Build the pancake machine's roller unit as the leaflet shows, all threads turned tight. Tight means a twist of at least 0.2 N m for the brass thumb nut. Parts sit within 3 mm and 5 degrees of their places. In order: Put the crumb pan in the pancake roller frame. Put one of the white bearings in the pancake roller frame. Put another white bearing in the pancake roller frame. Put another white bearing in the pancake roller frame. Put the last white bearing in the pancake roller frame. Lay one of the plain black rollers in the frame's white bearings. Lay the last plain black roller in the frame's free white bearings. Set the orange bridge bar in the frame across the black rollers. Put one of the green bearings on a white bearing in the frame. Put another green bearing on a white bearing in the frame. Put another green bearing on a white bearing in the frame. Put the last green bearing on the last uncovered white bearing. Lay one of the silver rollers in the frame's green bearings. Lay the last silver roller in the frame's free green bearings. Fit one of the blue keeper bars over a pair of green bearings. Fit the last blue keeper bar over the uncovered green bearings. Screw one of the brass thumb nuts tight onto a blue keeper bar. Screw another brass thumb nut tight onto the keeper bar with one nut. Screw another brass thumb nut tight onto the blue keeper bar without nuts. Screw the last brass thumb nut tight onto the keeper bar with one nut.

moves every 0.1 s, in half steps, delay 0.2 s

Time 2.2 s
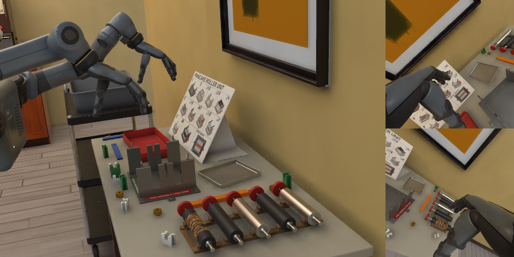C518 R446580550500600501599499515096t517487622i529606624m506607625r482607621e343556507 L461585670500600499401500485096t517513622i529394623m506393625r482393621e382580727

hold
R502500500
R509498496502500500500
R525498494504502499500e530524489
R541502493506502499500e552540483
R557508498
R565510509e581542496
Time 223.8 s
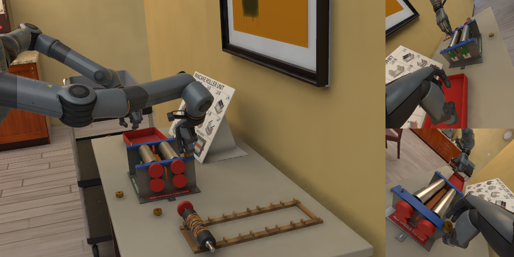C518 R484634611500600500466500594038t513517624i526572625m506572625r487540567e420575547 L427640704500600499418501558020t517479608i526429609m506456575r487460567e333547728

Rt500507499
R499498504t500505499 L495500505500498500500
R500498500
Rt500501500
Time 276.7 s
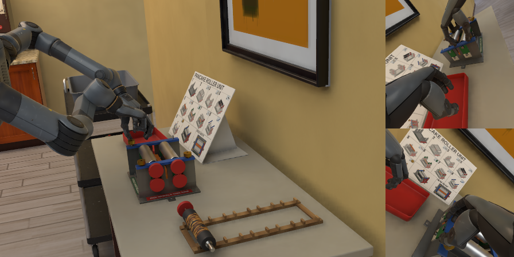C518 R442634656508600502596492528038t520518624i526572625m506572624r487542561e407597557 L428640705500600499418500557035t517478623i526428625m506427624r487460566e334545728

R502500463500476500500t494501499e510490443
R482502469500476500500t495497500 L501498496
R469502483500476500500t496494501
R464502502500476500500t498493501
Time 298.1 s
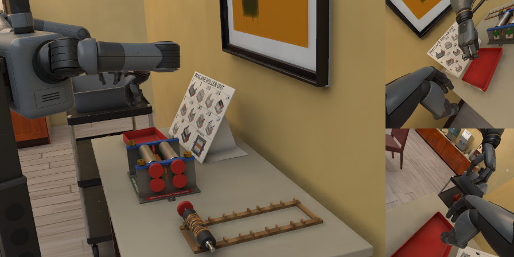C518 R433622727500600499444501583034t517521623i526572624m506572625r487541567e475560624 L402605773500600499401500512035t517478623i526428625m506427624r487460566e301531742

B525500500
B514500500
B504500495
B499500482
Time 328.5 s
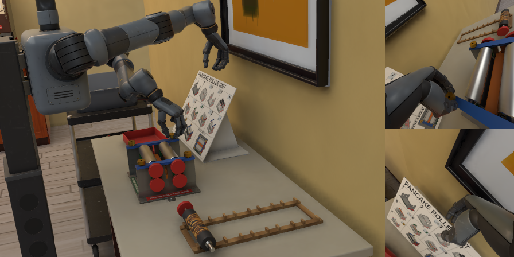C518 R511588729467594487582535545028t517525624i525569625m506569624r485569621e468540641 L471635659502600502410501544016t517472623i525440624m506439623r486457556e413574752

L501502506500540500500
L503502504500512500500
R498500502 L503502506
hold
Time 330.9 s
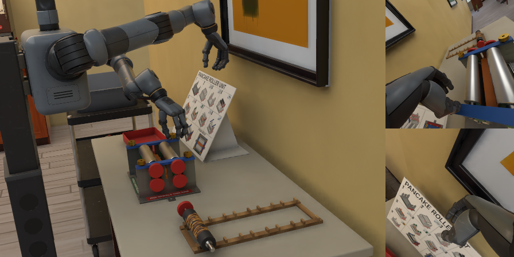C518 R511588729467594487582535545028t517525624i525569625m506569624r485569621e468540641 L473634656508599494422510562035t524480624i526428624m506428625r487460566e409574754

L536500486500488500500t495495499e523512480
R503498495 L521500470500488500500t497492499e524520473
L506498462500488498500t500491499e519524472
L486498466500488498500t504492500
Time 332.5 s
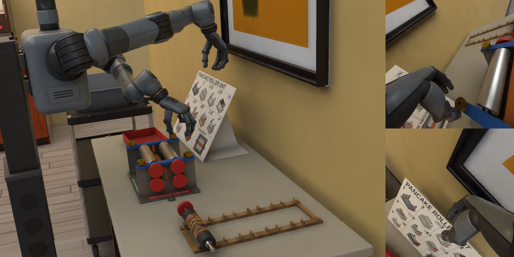C518 R510588730467593487582535545028t517525624i525569625m506569624r485569621e468539641 L480635662509599497405510530045t515490624i526428624m506428625r487460566e410581750

L477498463500488498500t507492500
L464502480498488500500t508499500
L462502501498486500500t506504501
L467502520500486500500t503508501
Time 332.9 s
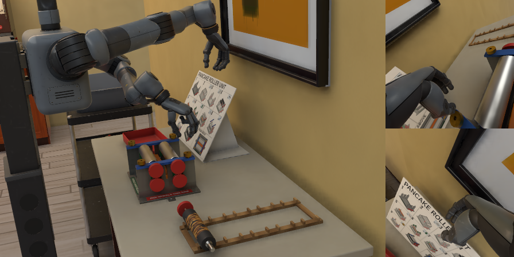C518 R511588729467593487582535545028t517525624i525569625m506569624r485569621e468540641 L481634655510599498403511521028t513473623i526428624m506428625r487460566e414585745

L480504534500488500500t500510501
R499500504 L499504541500488502500t497510501e485492519
L518502542502486502500t494509501
R501502506 L532502531502486500500t493503500
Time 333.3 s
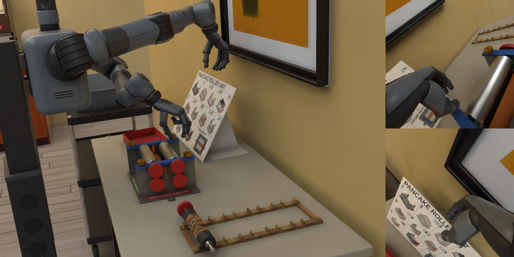C518 R511588728467593488582535545028t517525624i525569625m506569624r485569621e468540640 L475634657510599498401511513030t524475623i526428624m506428625r487460566e410588746

L541502513500486500500t493495499
R504502499 L537500491500488500500t496490499
L525498471500488498500t499487500
R503498491 L507498460500488498500t503488500
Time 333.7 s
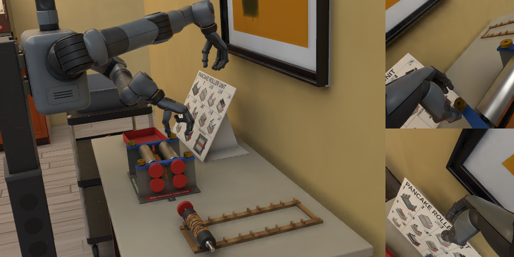C518 R510588730467594487582535545028t517525624i525569625m506569624r485569621e468540641 L479635664509600499400509502047t515492624i526428624m506428625r487460566e410587746

L487498460500488498500t508491500
R499498494 L470500471500488500500t508498501e508514478
L461502489500488500500t506503501e497512492
R496500503 L463502511500486500500t503506501e487510504
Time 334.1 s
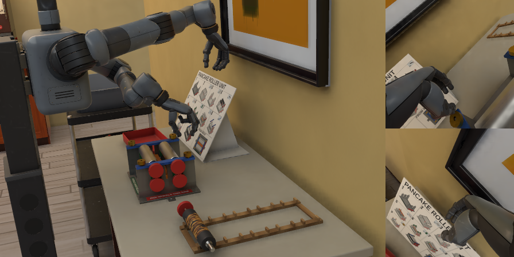C518 R511588729467593487582535545028t517525624i525569625m506569624r485569621e468540641 L482634658510599500401510493028t513473622i526428624m506428625r487460566e415590740

R497500505 L472504527498486500500t501508501e480506514
R497500505 L489502539500488500500t498509501
R499500504 L506502544502488502500t494509501
L523504541502486502500
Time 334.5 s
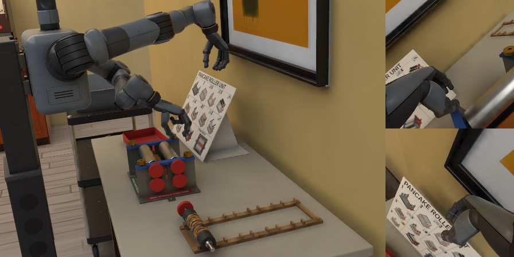C518 R511588728467593488582535545028t517525624i525569625m506569624r485569621e468539640 L475634658510599500402510484029t524474623i526428624m506428625r487460566e413592740

R501502506 L535502526500486500500t492496500
L539502503500488498500t495489499
R506502499 L535500482500488498500t499485499
R507500493 L520498464500488498500t504483499
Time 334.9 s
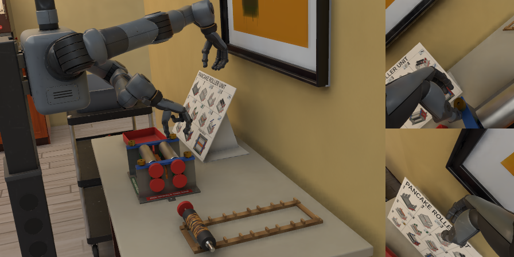C518 R510588729467594487582535545028t517525624i525569625m506569624r485569621e468539641 L477635665509600502404509475048t515493624i526428624m506428625r487460566e412592741

L505496457500486498500t510482500
R505500491 L488496457498486498500t515481501e518512464
R506500489500502502500 L477496461498486498500t520482501
L473496472498486498500t524486501
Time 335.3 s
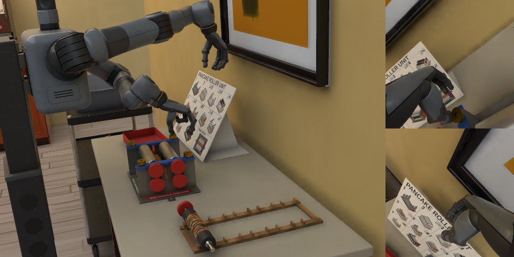C518 R510588731467593487582535545028t517525624i525569625m506569624r485569621e468539641 L481635663509600504406510467042t499486621i526428624m506428625r487460566e415594735

R503496485 L472496481496488501500t525492501
L475498476494492509500t525498501
R498496490 L480498467491496516500t522504502
L487496464492498512500t519510503
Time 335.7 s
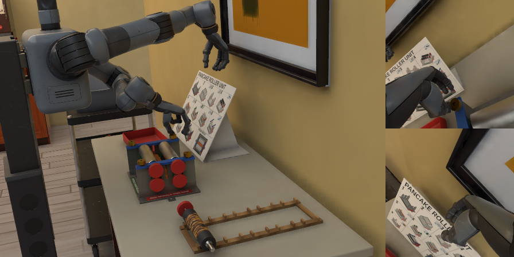C518 R511589730466593487582536544028t517525624i525569625m506569624r485569621e468540641 L475636664509600504409510459022t506466620i526428624m506428625r487460566e414596734

R498496490 Lt518516504
R498494488 L491494463t517520504
L491494461t517523504
Lt518522503
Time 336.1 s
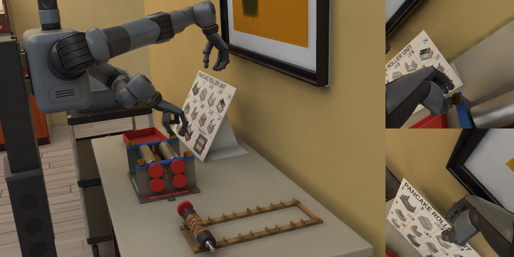C518 R511589731466593487582536544028t517525624i525569625m506569624r485569621e468540641 L473636664501600500410501457017t511461620i526428624m506428625r487460566e413598734

Lt509509500
R502502502500498500500 Lt494498500
R498504513 L502502510t490494500
R494502511 L498502511500498500500t490493500
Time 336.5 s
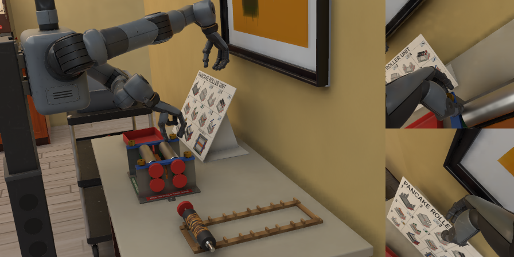C518 R511587727466593488582536544028t517525624i525569625m506569624r485569621e468540641 L472635658502600500409501458041t528485624i526428624m506428625r487460566e414598732

Lt495496500
hold
R503498493
L502500498
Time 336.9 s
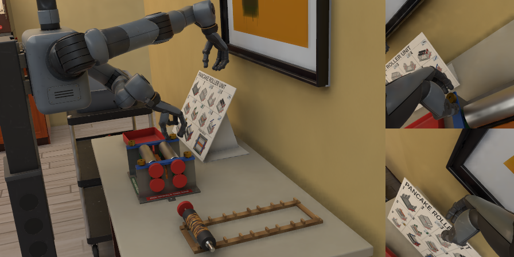C518 R511588730466593487582536545028t517525624i525569625m506569624r485569621e468540642 L472636660501600499410501457034t517479624i526428624m506428625r487460566e414598732

R502502502
R500500500
hold
L499500496
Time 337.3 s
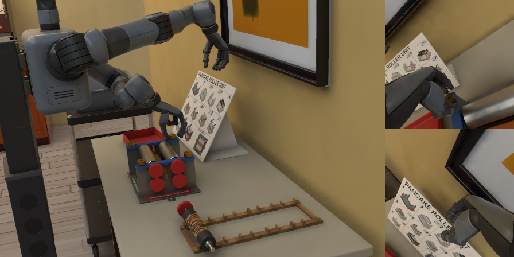C518 R511588729466593487582536545028t517525624i525569625m506569624r485569621e468540642 L472636660501600500410501456034t516478624i526428624m506428625r487460566e414598732

R502500498
L500500502t500495500i500504500m500505500
L499500506t500489500i499510500m500511500
L497500507t500488500i499511500m500512500
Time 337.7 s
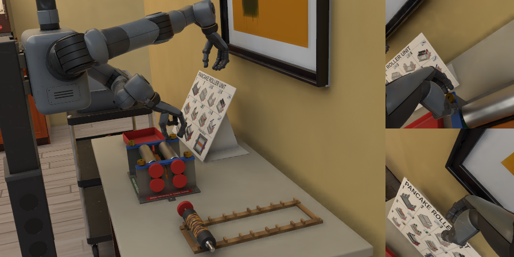C518 R511588729466593487582536545028t517525624i525569625m506569624r485569621e468540641 L472636659501600500410501456034t516478624i526428624m506428625r487460566e414598732

Lt500497499i500499500m500500499
L498502502500500500500t501486495i500502498m500502497r500500498
L500502502t503471487i499509495m500511493r500500497
Lt505462481i499517494m500517492r500500497
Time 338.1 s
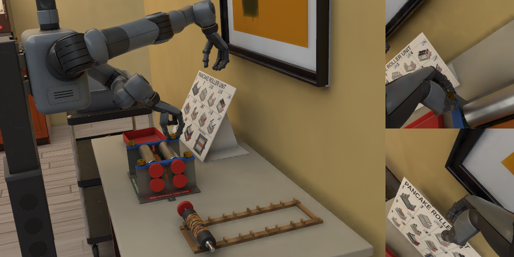C518 R511588729466593487582536545028t517525624i525569625m506569624r485569621e468540641 L472635660501600499410501457019t517473624i525437625m506437625r487460566e413598733

R498500502 L503498506t504464482i499514495r500500497
L503498506500508500500t504463482i499516494m500519491r500500497
L503498506500526500500r500500497e497478531
L503498506502544500500r500500497
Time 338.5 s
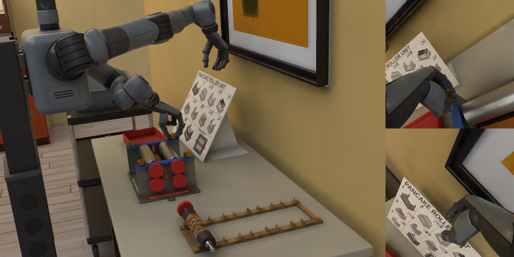C518 R511588729466593487582536545028t517525624i525569625m506569624r485569621e468540641 L471636660501600499410501457015t518468622i525438623m506436623r487460563e413599733

L503498506502554498500
L501498506500558498500m500518492r500499498
L503498506500562500500e483454552
L503498504502562500500
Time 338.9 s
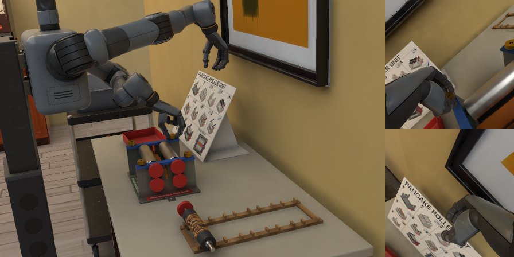C518 R511588729466593487582536545028t517525624i525569625m506569624r485569621e468540641 L471636660501600500401501485015t518469623i525438623m506437623r487460559e411593741

L503500504500560500500r500499499
L503500504500558500500
R502502500 L503498504500554498500e499452527
L503498504500540498500r500499499
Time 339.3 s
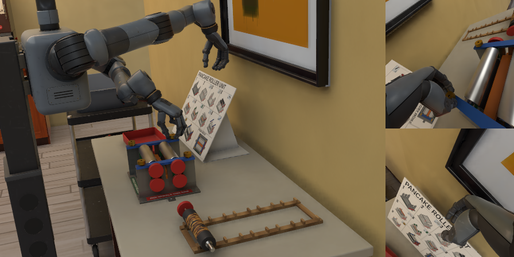C518 R511588729466593487582536545028t517525624i525569625m506569624r485569621e468540641 L471636660501600500405501530015t518469623i525438623m506437623r487459558e408584750

hold
R502498500 L502498502500506500500
hold
R500500500
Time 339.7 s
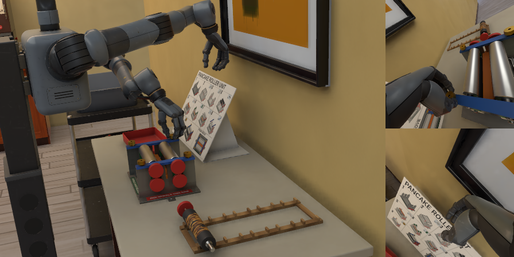C518 R511588729466593487582536545028t517525624i525569625m506569624r485569621e468540641 L471636660501600499417502556015t519468623i525438623m506437623r486457557e408577754

Lt501464482m500518491
hold
Lt500478492i499509497m500510496
Lt500498500i500501500m500501500
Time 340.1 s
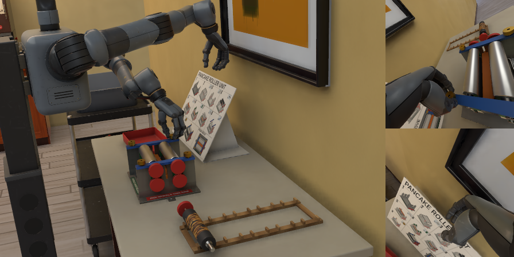C518 R511588729466593487582536545028t517525624i525569625m506569624r485569621e468540641 L471636660501600499417501556015t519468623i525438623m506437624r486457557e408577754

Lt500501500i500499500m500499500
L502498502t500501500i500499500m500499500
L502498500500486500500t500501500i500498500m500498500
L506500497500460500500t500501500i500498500m500498500
L506502497500436500500t499505499i501494500m500496500r500501503
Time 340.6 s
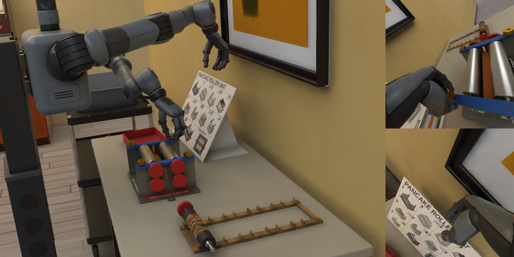C518 R511588729466593487582536545028t517525624i525569625m506569624r485569621e468540641 L471635660501600499417502555020t520472623i525435624m506435624r486457557e408577754

L504502497500420500500t498505499r500502506e514560453
L503500495500416500500t498504500i500497501r500503507
L501500496500420500500t498502501i500500501m500498501r500501506
L500500498500442498500t499499501r500500504e518534450
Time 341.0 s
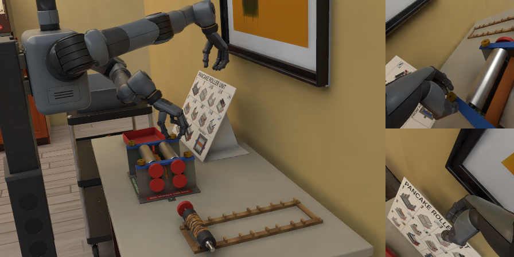C518 R511588729466593487582536545028t517525624i525569625m506569624r485569621e468540641 L472636660501600499400501508030t518477623i526430624m506431624r487459561e409587747

L500500500500472498500m500499500
hold
Lr500500501
Lt500499500
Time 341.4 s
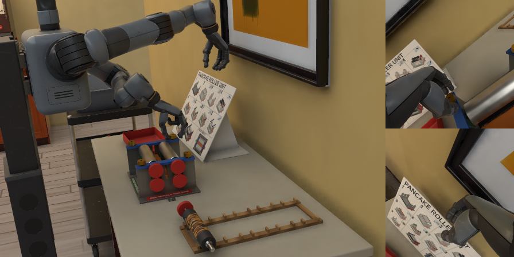C518 R511588729466593487582536545028t517525624i525569625m506569624r485569621e468540641 L472636660502600499404502473031t517477624i526430625m506430625r487460566e413595738

hold
hold
L498502502t500494500i500505500m500505500
L496502503t500489500i499510500m500510500
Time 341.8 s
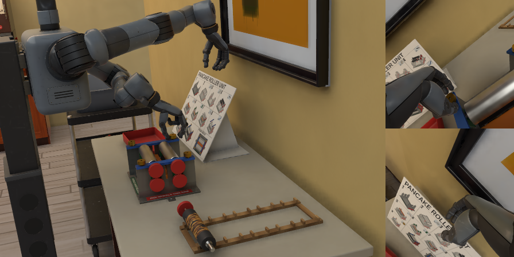C518 R511588729466593487582536545028t517525624i525569625m506569624r485569621e468540641 L472636660502600499404501473030t516477624i526430625m506430624r487460567e413595738

L498502502t500495499i500501500m500501500
Lt502484495i500504498m500503498r500500498
Lt503470487i499510495m500509494r500500497
Lt505461481i499516493m500515492r500500497
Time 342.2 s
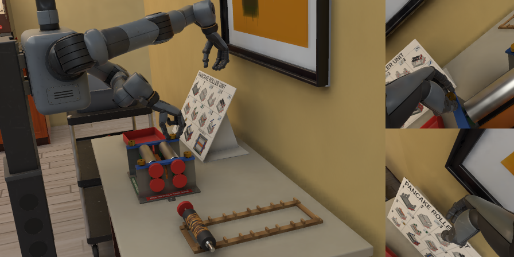C518 R511588729466593487582536545028t517525624i525569625m506569624r485569621e468540641 L472635660502600499404501473021t517473624i525436625m506435624r487460567e412595738

Lr500500497
L505500505502502500500t505462481i499517494m500517493r500500497
L505498505502520500500r500500497
R500502502 L505500505500540500500r500500497
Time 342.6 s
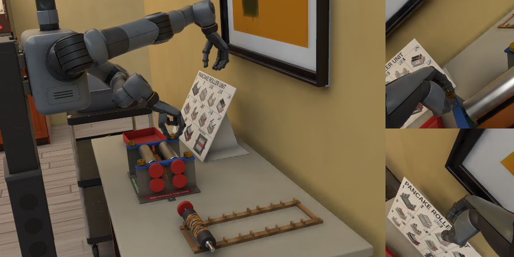C518 R511588729466593487582536545028t517525624i525569625m506569624r485569621e468540641 L471636659501600499403501474015t517468623i525438623m506436623r487460563e412595738

R501502504 L505500505500554500500
L503500506502562500500t503462481r500499497e486454547
R502500500 L503500504502566498500
L504500501500566498500
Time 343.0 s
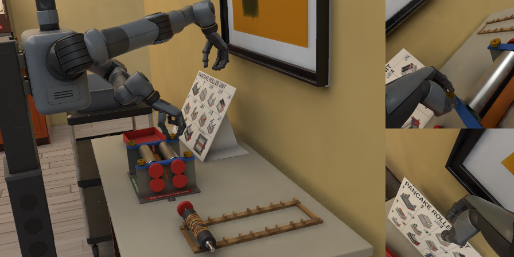C518 R511588729466593487582536545028t517525624i525569625m506569624r485569621e468540641 L471636660501600499400501505014t520468623i525438624m506438623r487459559e410591744

L502500502500566500500t500462481i499518493r500499499
R502502500 L503500504500568500500e505436528
L505500503500566500500
L505500503502564500500t497465482
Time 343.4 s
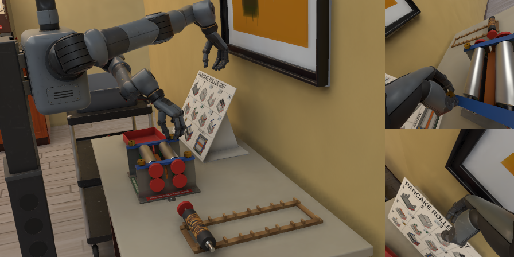C518 R511588729466593487582536545028t517525624i525569625m506569624r485569621e468540641 L471636660501600500415501552013t523467623i525438624m506438623r487458557e408580752

L505500503502560498500
L505500503500552498500
L505500503500530500500t493465482r500499500
L504500501500512500500
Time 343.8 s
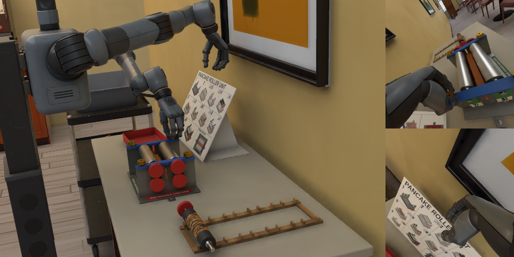C518 R511588729466593487582536545028t517525624i525569625m506569624r485569621e468540641 L471636660502600500446501584012t525466622i525438624m506438623r487458557e412566755

hold
Lt491466482
Lt495473488i499514495m500512495
L504498501t496491497i500505498m500504498
Lt500501500i500499500m500499500
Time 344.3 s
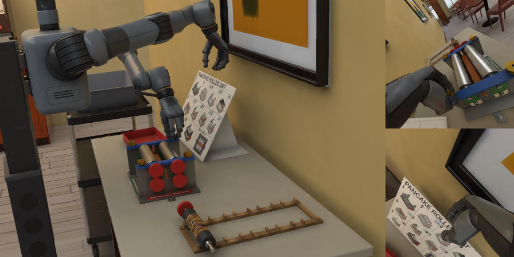C518 R511588729466593487582536545028t517525624i525569625m506569624r485569621e468540641 L471636660501600499453501588012t525466622i525438624m506438623r486457557e414561754

L502498502t499501500i500499500
L502498502500498500500t499501500i500499500m500498500
L502500500500476500500t498502500i500499500m500498500
L502500500500450500500t497506500i500495500m500495500r500501501
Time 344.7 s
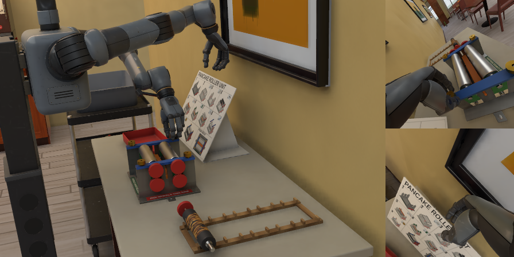C518 R511588729466593487582536545028t517525624i525569625m506569624r485569621e468540641 L471636660501600499453501588016t527468623i525435624m506436623r486457557e414561754

R500500502 L500500500500432500500t493507500i501494500m500494501r500501505
L500502500500424500500t491507500m500497501r500501505e479576487
L501500496498428498500t494503501i500499501m500499501r500501505
L501498496498438498500r500501505
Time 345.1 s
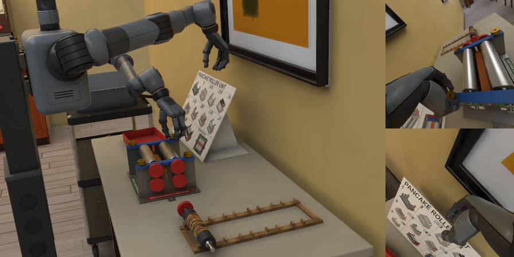C518 R511588729466593487582536545028t517525624i525569625m506569624r485569621e468540641 L471636660501600500422501563028t522475623i526430624m506430624r487458560e410572755

L499500496500464500500r500501504
R500500498 Lt499499500i500501500r500501503
hold
hold
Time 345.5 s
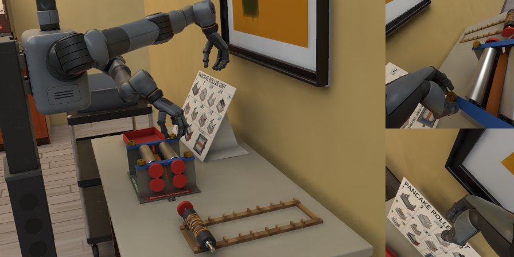C518 R511588729466593487582536545028t517525624i525569625m506569624r485569621e468540641 L472636660501600499405502530031t517477624i526430625m506430624r487459566e408583751

hold
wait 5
L500498498t500494500i499507500m500505500
L501498496t500489500i499511500m500511500
Lt501495499i500502499m500501499
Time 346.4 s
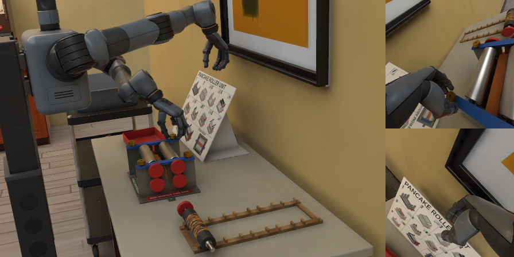C518 R511588729466593487582536545028t517525624i525569625m506569624r485569621e468540641 L472636660501600499405501531030t517476624i526430625m506430624r487460566e408583750

L502500498t503483495i500504497m500504497r500500498
Lt505469487i499511495m500509494r500500497
Lt507460481i499516494m500515493r500500497
Lt507463482i499516494m500513494r500500497
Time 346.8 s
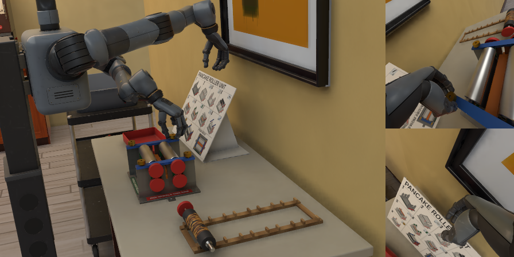C518 R511588729466593487582536545028t517525624i525569625m506569624r485569621e468540641 L471636660501600499405501531021t515473624i525436624m506436623r487460566e409583750

L503498495500502498500t508461481i498519493m500516493r500500497
L503496495500518498500r500500497
L504498497500536500500r500500497
L503498495500550500500e505454519
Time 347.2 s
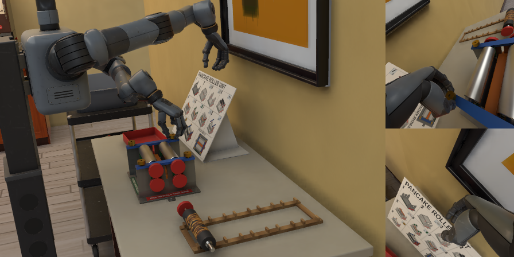C518 R511588729466593487582536545028t517525624i525569625m506569624r485569621e468540641 L471636660501600500405501531016t514470623i525437623m506438622r487460562e408584750

L501498496500556500500m500514494r500499498
L501498496500560500500
L501498496500560500500t500461481i498521492r500499498
L499498494498554498500
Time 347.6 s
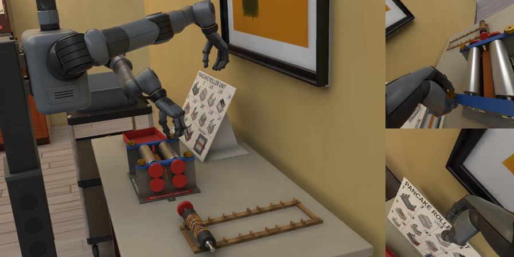C518 R511588729466593487582536545028t517525624i525569625m506569624r485569621e468540641 L471636660501600500420501561015t520470623i525437624m506440622r487459559e409575754

L497498492498546500500i498522491m500510495r500499499
L497498492500528500500e521460492
Le509482496
Lt502463482i498524490m500508496
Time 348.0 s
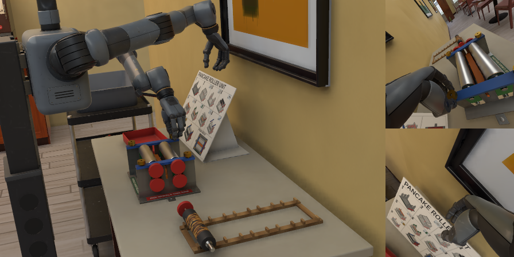C518 R511588729466593487582536545028t517525624i525569625m506569624r485569621e468540641 L472636661501600499449501586013t517469623i525435625m506443622r487458557e414562754

L495498493
Lt501471488i499519493m500506497
Lt500490497i499507498m500502499
L494496491t500501500i500499500m500499500
L495496493500504500500t499501500i500499500
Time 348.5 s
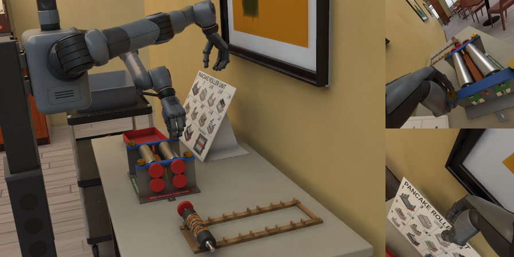C518 R511588729466593487582536545028t517525624i525569625m506569624r485569621e468540641 L472636661502600500452501588014t518469623i525435625m506443622r487458557e415560754

L495496493t499501500i500498500m500498500
R498498500 L495494497t500501500i500498500m500498500
L495492497t500504499i501495500m500493500r500501501
L498484498t500507500i501494500m500488501r500501505
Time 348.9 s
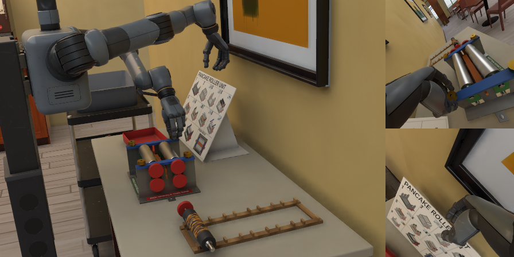C518 R511588729466593487582536545028t517525624i525569625m506569624r485569621e468540641 L472635660502600500453501588019t517473623i525433625m506441622r487458557e415560754

L498472502i500497500m500487501r500501505
L495452515t499503501m500493502r500501506
L489444532m500499501r500501505
R498500500 L475470567500498500500t500499500
